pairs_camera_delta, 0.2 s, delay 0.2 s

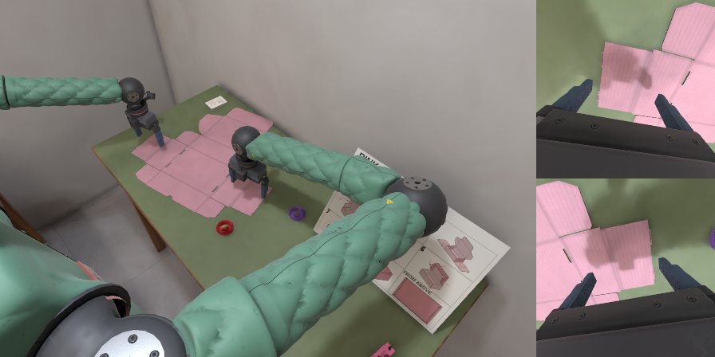R -64 26 1175, -2 63 77, 84 43 -33, 110. L -447 -154 1344, 6 67 74, 84 37 -40, 110. Base. Camera 959, -2 -65 -76

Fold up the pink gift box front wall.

R: position x=+0 y=+17 z=+23 rotation rx=-0.1 ry=+0.4 rz=-0.3 | L: position x=+0 y=+16 z=+20 rotation rx=+0.4 ry=-0.7 rz=-0.1 | base forward=+0 left=+0 turn_left=+0.0
